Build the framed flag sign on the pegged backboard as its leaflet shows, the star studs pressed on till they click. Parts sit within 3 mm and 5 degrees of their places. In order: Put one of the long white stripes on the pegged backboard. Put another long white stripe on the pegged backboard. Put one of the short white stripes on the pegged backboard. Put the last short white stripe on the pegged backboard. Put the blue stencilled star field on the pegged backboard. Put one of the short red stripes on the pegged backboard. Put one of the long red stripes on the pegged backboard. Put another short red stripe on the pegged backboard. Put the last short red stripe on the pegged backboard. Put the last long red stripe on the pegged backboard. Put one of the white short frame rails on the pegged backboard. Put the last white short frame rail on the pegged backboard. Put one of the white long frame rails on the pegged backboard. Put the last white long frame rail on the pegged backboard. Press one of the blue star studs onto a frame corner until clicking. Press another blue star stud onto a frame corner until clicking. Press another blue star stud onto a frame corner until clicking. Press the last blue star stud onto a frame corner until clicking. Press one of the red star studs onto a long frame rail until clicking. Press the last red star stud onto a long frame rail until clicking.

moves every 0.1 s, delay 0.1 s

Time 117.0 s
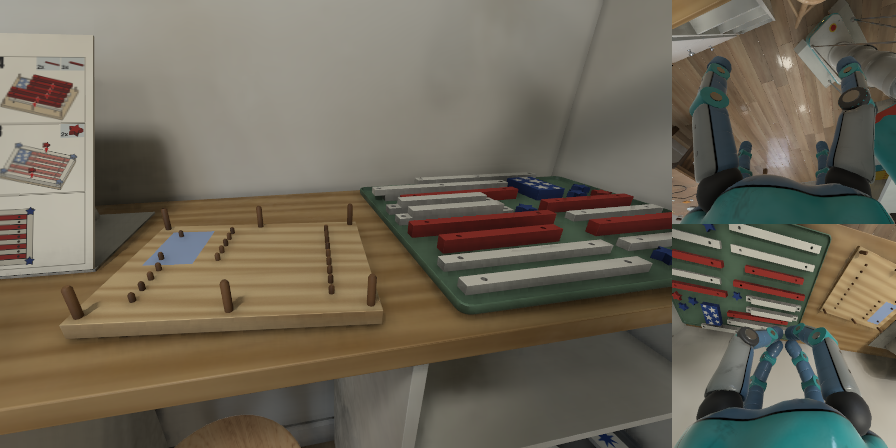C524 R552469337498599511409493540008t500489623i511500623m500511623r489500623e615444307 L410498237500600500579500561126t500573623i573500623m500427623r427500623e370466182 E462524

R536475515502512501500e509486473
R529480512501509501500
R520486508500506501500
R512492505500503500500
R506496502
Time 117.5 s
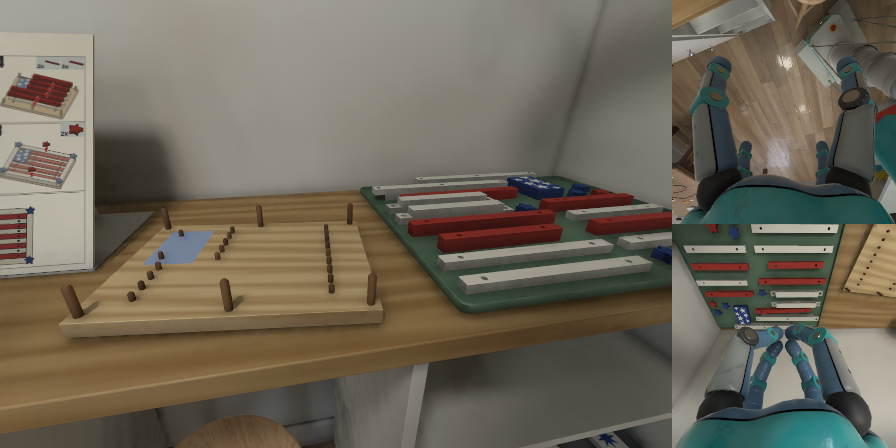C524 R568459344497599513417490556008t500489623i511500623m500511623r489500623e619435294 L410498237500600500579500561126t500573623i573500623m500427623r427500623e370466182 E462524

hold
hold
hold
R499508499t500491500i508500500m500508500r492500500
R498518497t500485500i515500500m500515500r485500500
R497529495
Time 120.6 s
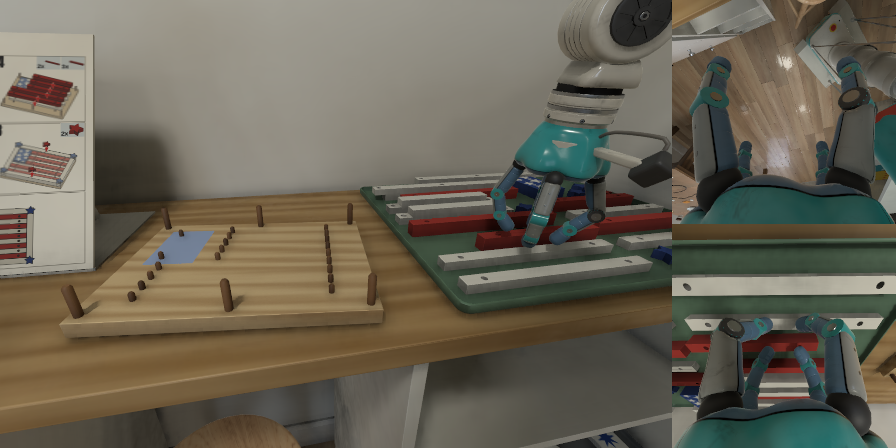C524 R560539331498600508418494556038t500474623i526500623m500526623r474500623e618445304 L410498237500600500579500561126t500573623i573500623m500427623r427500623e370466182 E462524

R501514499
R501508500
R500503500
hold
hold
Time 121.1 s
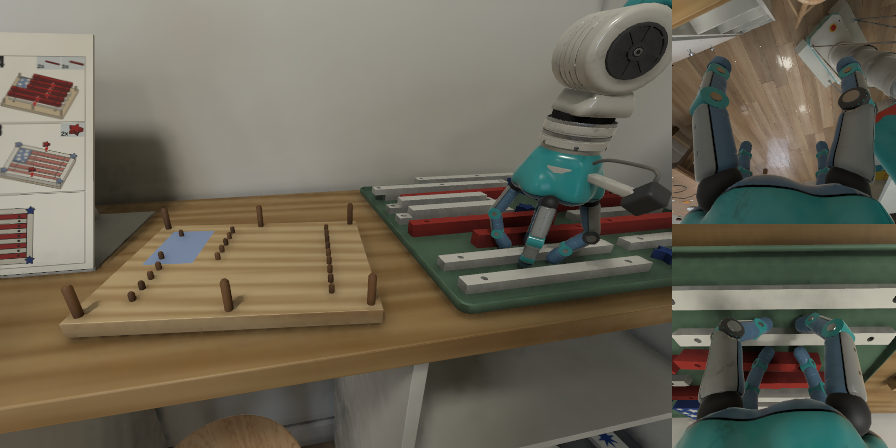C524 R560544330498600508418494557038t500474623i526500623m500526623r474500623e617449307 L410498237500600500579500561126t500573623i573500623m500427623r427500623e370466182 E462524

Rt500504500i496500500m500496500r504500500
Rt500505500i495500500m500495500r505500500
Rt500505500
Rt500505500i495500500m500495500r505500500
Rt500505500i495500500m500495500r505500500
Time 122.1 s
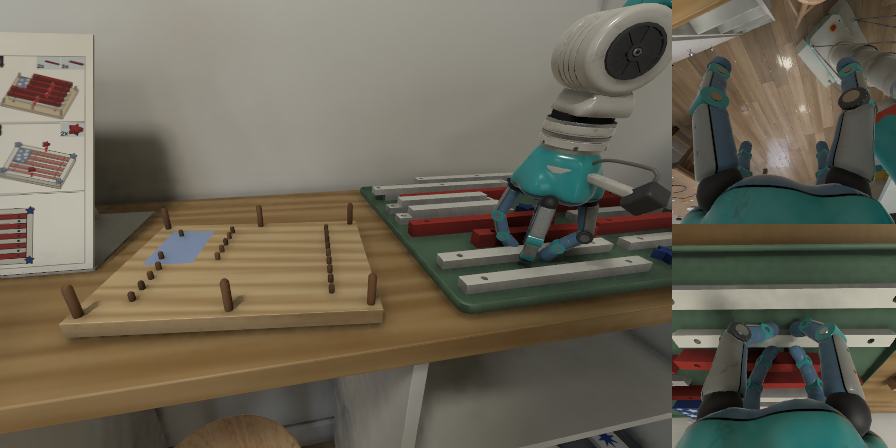C524 R560544330498600508418494556021t500483622i518500622m500517622r483500622e617449307 L410498237500600500579500561126t500573623i573500623m500427623r427500623e370466182 E462524

Ri470500479m500471480r529500480
Rt500521487i469500478m500470479r530500479
hold
R500497499
R500489499
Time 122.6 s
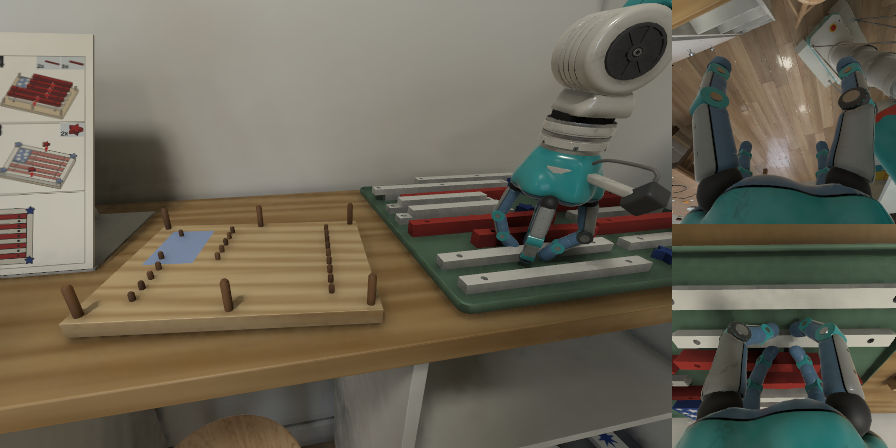C524 R560544330498600508418494556021t500483622i518500622m500517622r483500622e617449307 L410498237500600500579500561126t500573623i573500623m500427623r427500623e370466182 E462524

R499481499
R489480498
R477484497499501500500
R462490496
R452495494499502500500
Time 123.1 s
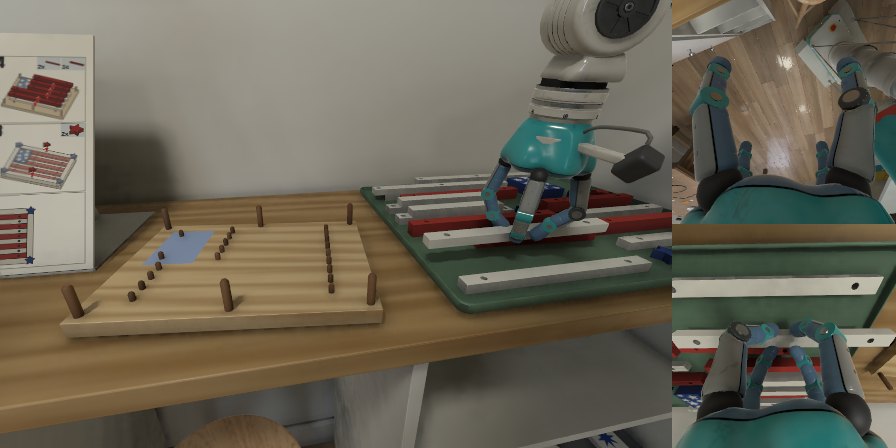C524 R553536330499600508418494557021t500483622i518500622m500517622r483500622e617448308 L410498237500600500579500561126t500573623i573500623m500427623r427500623e370466182 E462524

R447498493499502500500
R445499493498502500500e458543541
R445500493498503500500
R446501493499503500500
R446501493499502501500
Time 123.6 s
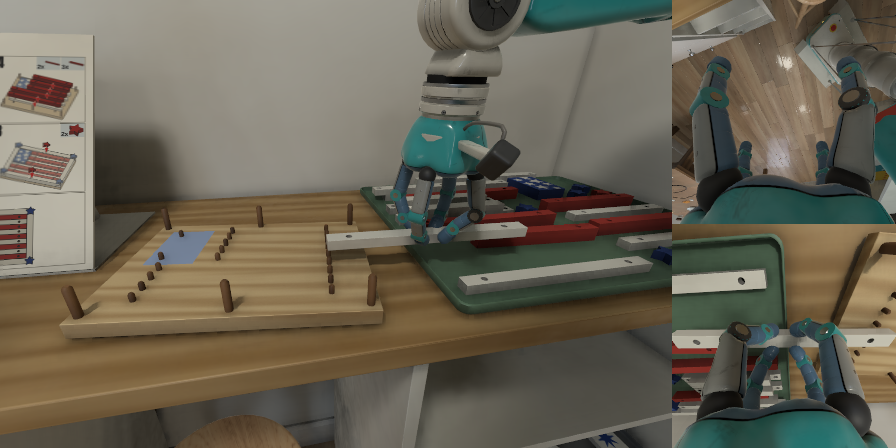C524 R524536326499600505421496561021t500483622i518500622m500517622r483500622e599471328 L410498237500600500579500561126t500573623i573500623m500427623r427500623e370466182 E462524

R446500493498502501500
R447500493498502500500
R446501493499502500500
R447501493499502500500
R449500493499502500500
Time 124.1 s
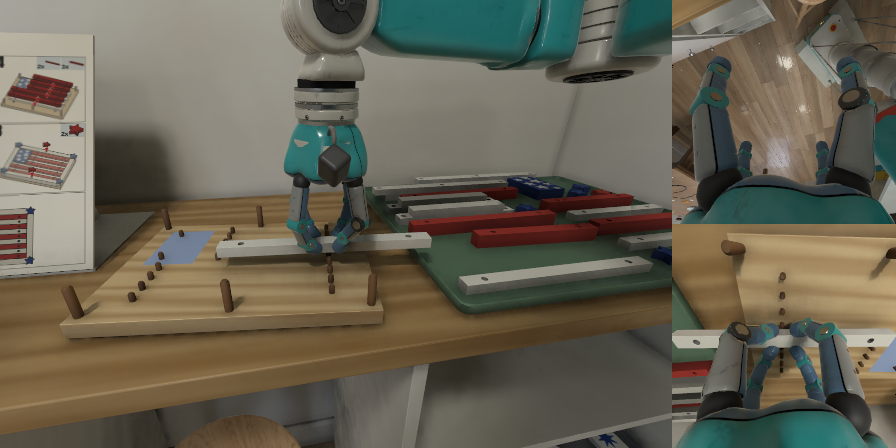C524 R494537323500600503423498564021t500483622i518500622m500517622r483500622e568484338 L410498237500600500579500561126t500573623i573500623m500427623r427500623e370466182 E462524

R456499494
R465500495500501501500
R478501496
R488501498
R495500499
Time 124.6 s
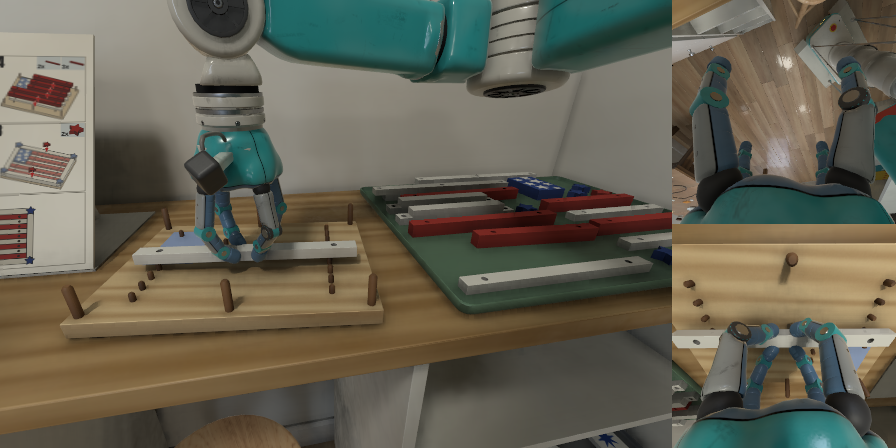C524 R475538321500600502425499566021t500483622i518500622m500517622r483500622e546488337 L410498237500600500579500561126t500573623i573500623m500427623r427500623e370466182 E462524

hold
hold
hold
hold
R501498499499500500500
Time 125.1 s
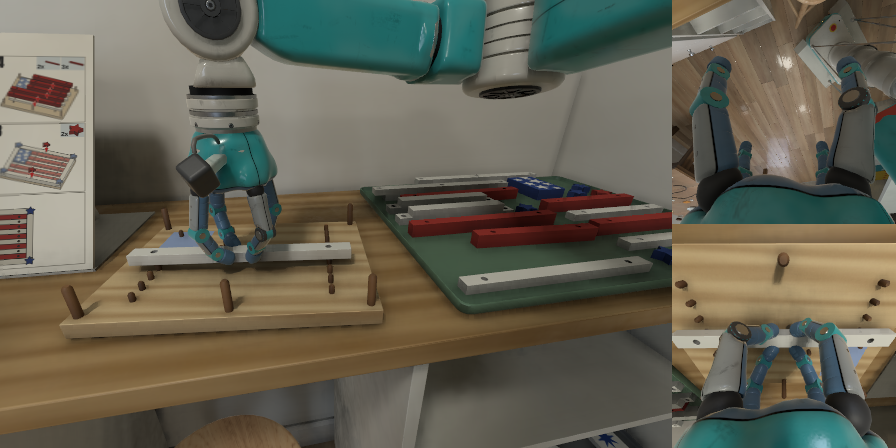C524 R474538321499600502424498566021t500483622i518500622m500517622r483500622e545488337 L410498237500600500579500561126t500573623i573500623m500427623r427500623e370466182 E462524

R501499499
R501501500
R501503500
R501503500
R500503499
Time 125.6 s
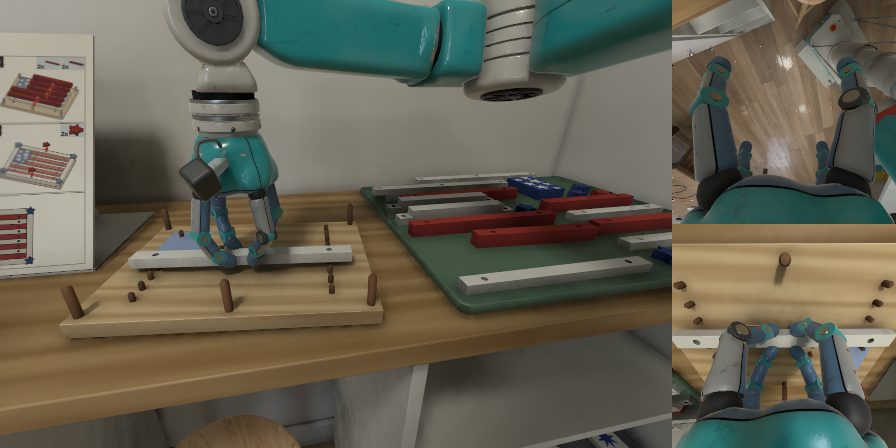C524 R474540321499600501424499566021t500483622i518500622m500517622r483500622e546488337 L410498237500600500579500561126t500573623i573500623m500427623r427500623e370466182 E462524

R500503499
R501502499
Ri469499477r530499479
hold
hold
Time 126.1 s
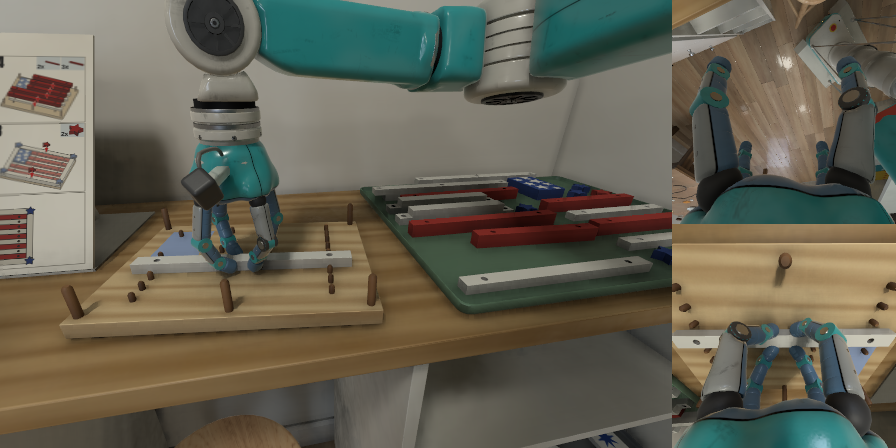C524 R474541321499600501424499566021t500483622i518500622m500517622r483500622e546489336 L410498237500600500579500561126t500573623i573500623m500427623r427500623e370466182 E462524

Rt500511494i482500490m500483491r517500491
Rt500500501i499500500m500499500r501500500
Rt500499500i501500500m500501500r499500500
Rt500498500i503500500m500503500r497500500
Rt500498499i503500500m500503500r497500500
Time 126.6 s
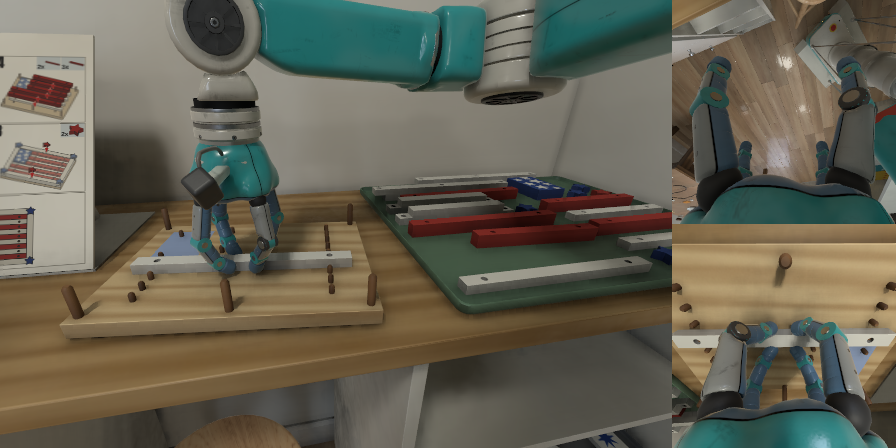C524 R474541321499600501424499566025t500481623i520500623m500519622r481500622e546489337 L410498237500600500579500561126t500573623i573500623m500427623r427500623e370466182 E462524

hold
R500499500t500498500i502500500
Rt500499500i501500500
R501495499
R501487499
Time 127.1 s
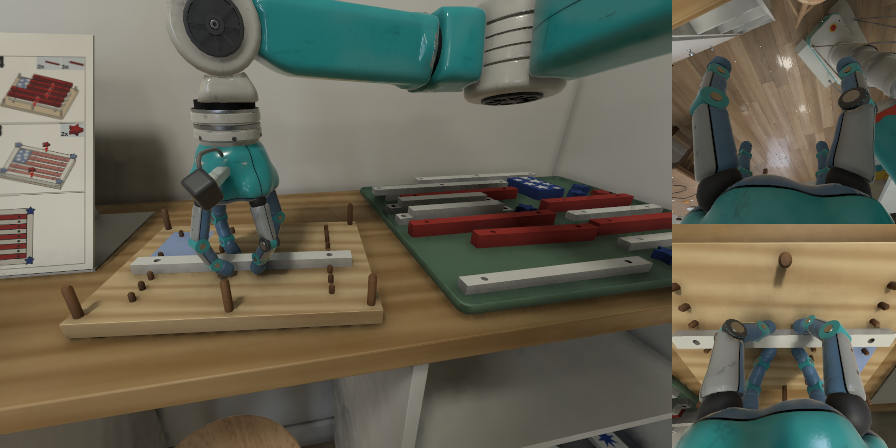C524 R474541321499600501424499566030t500478622i522500623m500522622r478500622e546489336 L410498237500600500579500561126t500573623i573500623m500427623r427500623e370466182 E462524

R508482500t500499500i501500500m500501500r499500500
R520484500m500502500
R534489500499499500500t500497500i503500500m500503500r497500500
R545493501t500497501e543491504
R550496501498498499500t500497501m500502501r497500501e550489502
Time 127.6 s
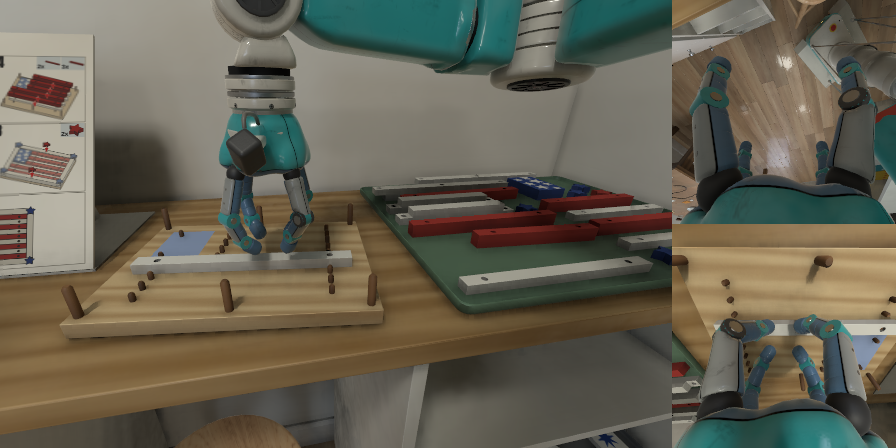C524 R485534321499600500424499565034t500477622i524500623m500524623r477500622e554486338 L410498237500600500579500561126t500573623i573500623m500427623r427500623e370466182 E462524

R551499500498498499500
R551500501498498499500
R551500501498498499500
R552500501498498499500
R551500501499498500500
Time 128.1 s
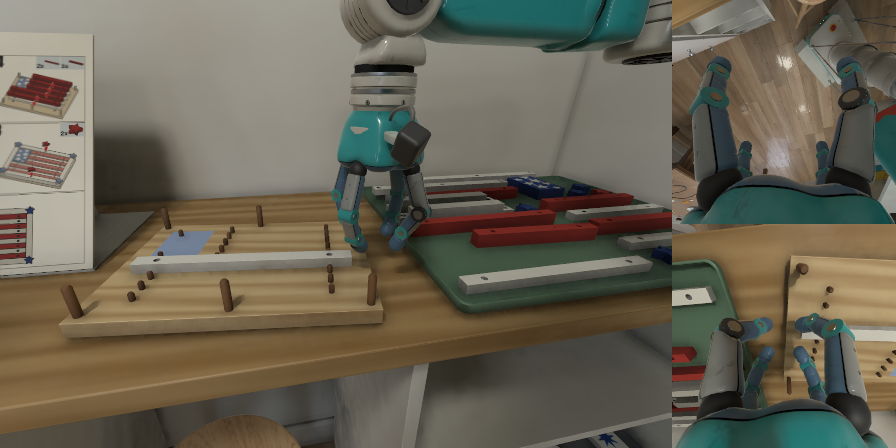C524 R513534322500600497422502562038t500474623i525500623m500525623r474500623e582480336 L410498237500600500579500561126t500573623i573500623m500427623r427500623e370466182 E462524

R551500501498498500500
R551500502498498499500
R551500502499498499500
R552500501499498499500
R551499501498498500500
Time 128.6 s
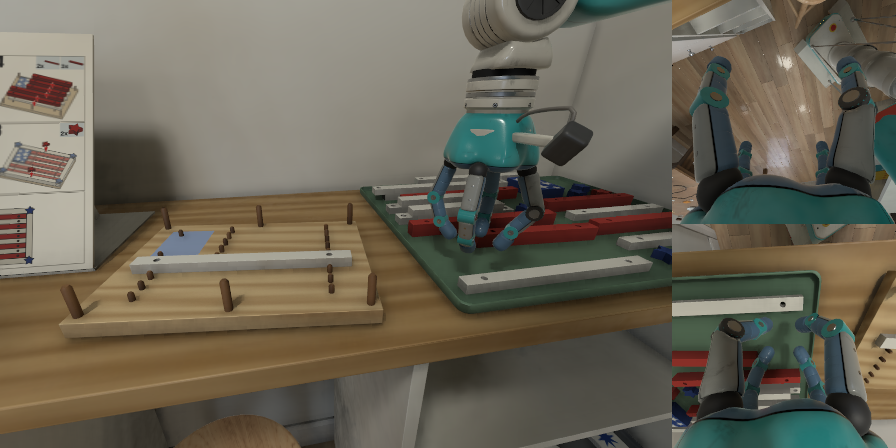C524 R541535322501600494419504559038t500474623i525500623m500525623r474500623e608464322 L410498237500600500579500561126t500573623i573500623m500427623r427500623e370466182 E462524

R549499501498498500500
R544500502
R537500502500499499500
R528499501
R518499500
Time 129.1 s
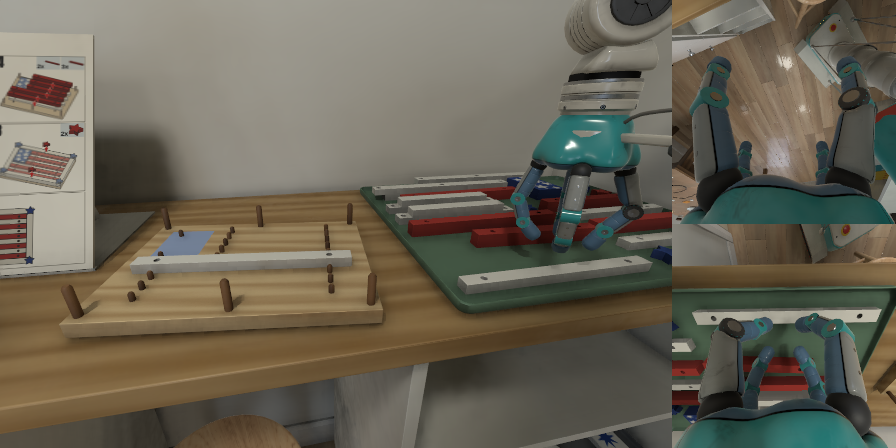C524 R564536323502600492418506557038t500474623i525500623m500525623r474500623e618442303 L410498237500600500579500561126t500573623i573500623m500427623r427500623e370466182 E462524

R510499500
hold
hold
hold
R501504496
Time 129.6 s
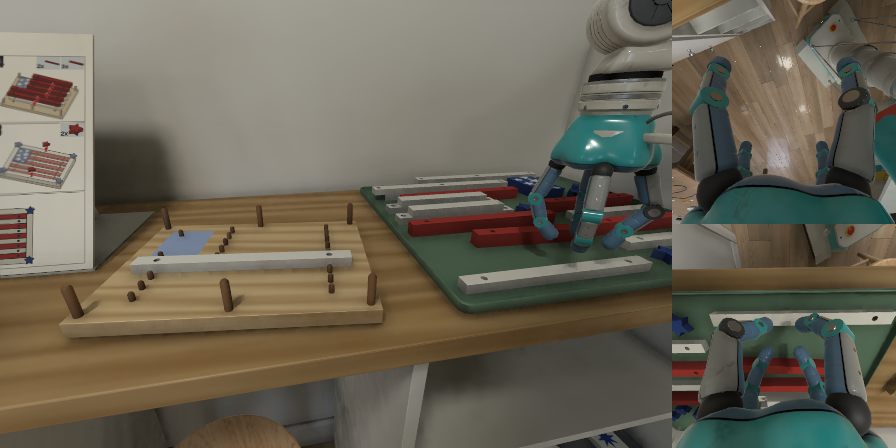C524 R568536323502600492418506557038t500474623i525500623m500525623r474500623e618439299 L410498237500600500579500561126t500573623i573500623m500427623r427500623e370466182 E462524

R501510493499499500500
R501515493
R501517496
R501513498
R501507499
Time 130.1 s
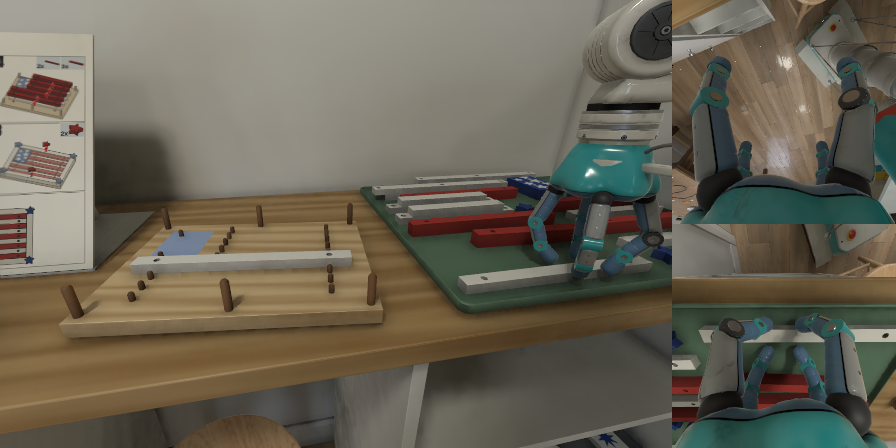C524 R568543320502600491417507556038t500474623i525500623m500525623r474500623e618442302 L410498237500600500579500561126t500573623i573500623m500427623r427500623e370466182 E462524

R500502500
R500500500
hold
Rt500504500i496500500m500495500r505500500
Rt500505500m500494500r506500500
Rt500505500i496500500m500494500
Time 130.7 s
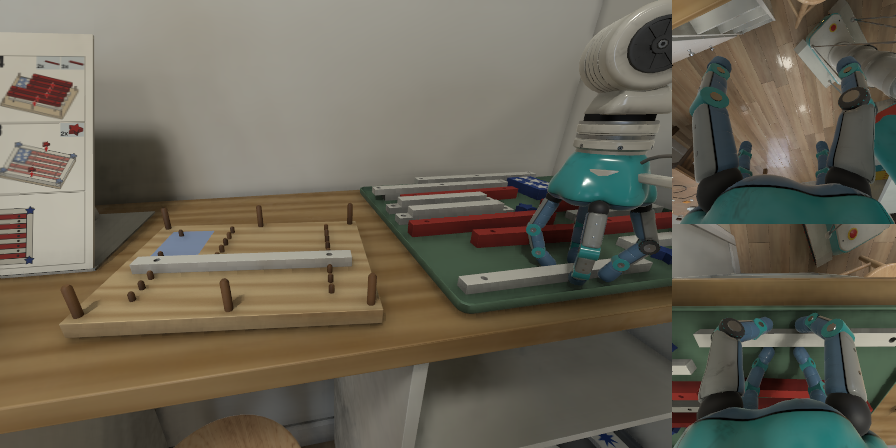C524 R568544320502600491418507556037t500475623i525500623m500525624r475500623e618444303 L410498237500600500579500561126t500573623i573500623m500427623r427500623e370466182 E462524

Rt500505500i496500500m500494500r506500500
Rt500505500i496500501
Rt500500499i495500500m500499499r501500499
Rt500507497i490500496m500488495r511500495
Rt500518490i476500485m500473484r526500484
Rt500525485i468500477m500465475r534500476
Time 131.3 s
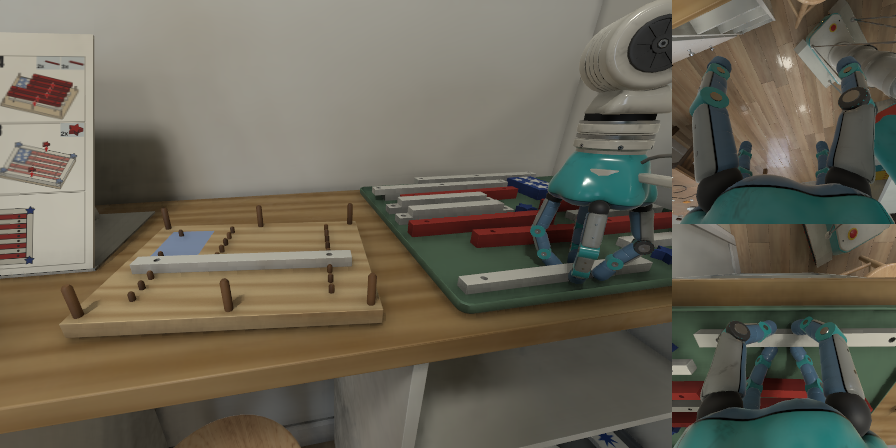C524 R568544320502600491418507556026t500480623i520500624m500519624r481500623e618443303 L410498237500600500579500561126t500573623i573500623m500427623r427500623e370466182 E462524

Rt500522487i471500480m500468478r531500479
Rt500520489i473500483m500470480r529500481
Rt500519489i474500483m500471480
Rr528500482
R500497499t500518490i475500484m500472481
R498491499
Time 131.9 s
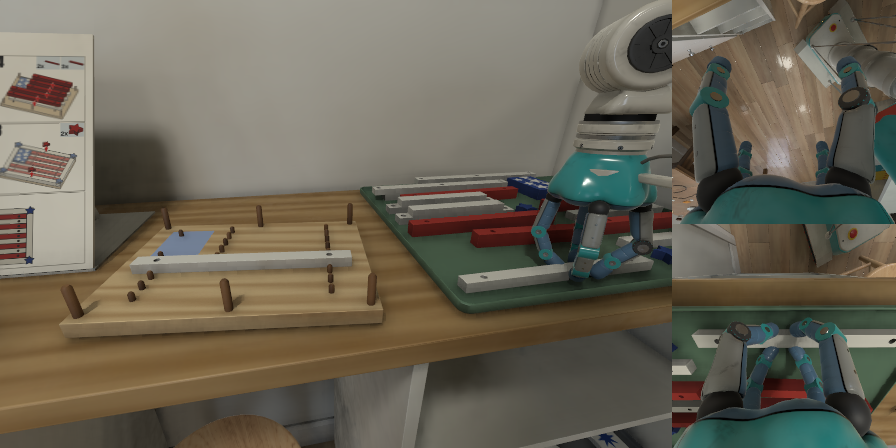C524 R568544320502600491418507556021t500483622i518500622m500517623r483500623e618443303 L410498237500600500579500561126t500573623i573500623m500427623r427500623e370466182 E462524

R493484499
R479482498501501500500
R463484496
R453488495500501501500
R448491494500502501500
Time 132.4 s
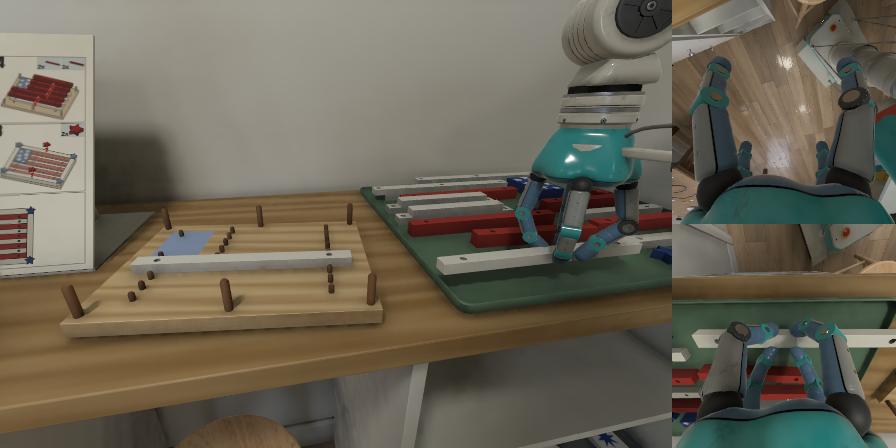C524 R556537319502600492418506557021t500483622i518500622m500517623r483500623e616450310 L410498237500600500579500561126t500573623i573500623m500427623r427500623e370466182 E462524

R446492493501502500500e473548542
R446492494501502500500
R445493494501503501500
R446494494501503501500
R446493493501502501500
